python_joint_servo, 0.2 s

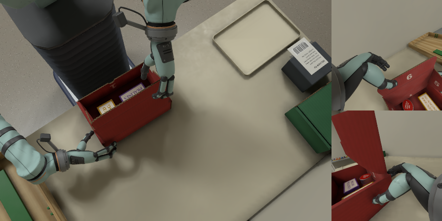R joints 26 31 -14 77 124 -74 5, 493 -144 60, -31 81 -50, 88 44 15, 70, tips 13 -2 105, 18 81 105, 3 81 105. L joints 71 34 -30 104 90 -110 104, 529 25 329, -3 -44 -90, -100 6 1, 39, tips 13 -13 104, 17 -65 105, 4 -65 105. Torso joints 277. Base. Camera 747 -100 966, -23 18 -96, 59 80 1
right.servo_j([0.457, 0.546, -0.239, 1.344, 2.165, -1.287, 0.095])
right.gripper.move(0.070)
right.move_thumb(0.013, -0.002, 0.105)
right.move_index(0.018, 0.081, 0.105)
right.move_middle(0.003, 0.081, 0.105)
left.servo_j([1.242, 0.597, -0.518, 1.812, 1.567, -1.928, 1.815])
left.gripper.move(0.039)
left.move_thumb(0.013, -0.013, 0.104)
left.move_index(0.017, -0.065, 0.105)
left.move_middle(0.004, -0.065, 0.105)
torso.move(0.277)
base.move(0.000, 0.000, 0.000)

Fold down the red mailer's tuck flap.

right.servo_j([0.443, 0.552, -0.237, 1.366, 2.164, -1.283, 0.100])
right.gripper.move(0.071)
right.move_thumb(0.013, -0.002, 0.104)
right.move_middle(0.003, 0.080, 0.105)
left.servo_j([1.212, 0.596, -0.528, 1.830, 1.552, -1.916, 1.819])
left.gripper.move(0.030)
left.move_thumb(0.013, -0.018, 0.104)
left.move_index(0.017, -0.060, 0.105)
left.move_middle(0.004, -0.060, 0.105)
